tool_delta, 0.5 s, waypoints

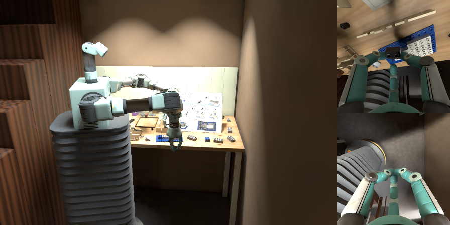R 26 750 1409, 0 100 0, 61 0 -79, 0, tips 0 -6 146, 5 6 147, -8 5 147. L -21 717 1711, -19 98 -10, 98 19 3, 30, tips 0 25 147, 22 -13 147, -16 -10 144. Base. Camera 810, 0 34 94, 100 1 0

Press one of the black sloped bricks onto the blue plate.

R499500500t500503499i495497498m504499498 L503500512511523616485t500496499i495506498m499500500 B501500500
